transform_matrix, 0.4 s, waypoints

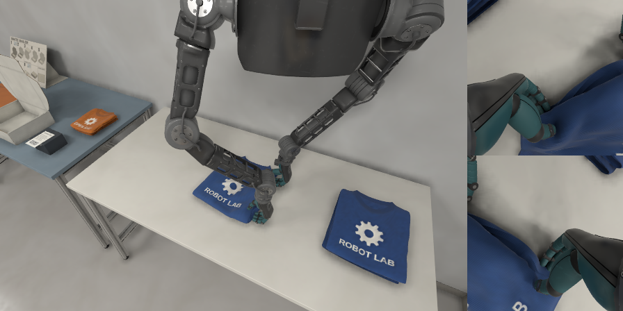R 111 -88 826, -22 -59 -78, 27 73 -63, 26, tips 15 26 125, 21 67 126, 4 67 126, -13 68 122. L -71 -12 827, -22 -62 -75, -27 -70 66, 26, tips 15 -26 124, 21 -68 125, 4 -66 124, -12 -68 122. Base. Camera 746 -105 1745, -72 -8 -69, -10 99 0
right matrix: -0.937 0.273 -0.220 0.111 0.351 0.729 -0.588 -0.088 0.000 -0.627 -0.779 0.826; gripper: 0.026; thumb: 0.015 0.026 0.125; index: 0.021 0.067 0.126; middle: 0.004 0.067 0.126; ring: -0.013 0.068 0.122
left matrix: 0.938 -0.265 -0.224 -0.071 -0.347 -0.703 -0.620 -0.012 0.007 0.659 -0.752 0.827; gripper: 0.026; thumb: 0.015 -0.026 0.124; index: 0.021 -0.068 0.125; middle: 0.004 -0.066 0.124; ring: -0.012 -0.068 0.122
base: 0.000 0.000 0.000

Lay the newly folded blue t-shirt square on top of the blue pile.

right matrix: -0.936 0.284 -0.206 0.111 0.351 0.764 -0.542 -0.090 0.003 -0.579 -0.815 0.824; gripper: 0.030; thumb: 0.015 0.027 0.124; middle: 0.004 0.075 0.128; ring: -0.013 0.067 0.122
left matrix: 0.937 -0.282 -0.205 -0.073 -0.348 -0.750 -0.562 -0.014 0.004 0.598 -0.801 0.825; gripper: 0.032; thumb: 0.015 -0.025 0.124; index: 0.021 -0.070 0.125; middle: 0.003 -0.073 0.125; ring: -0.012 -0.070 0.122
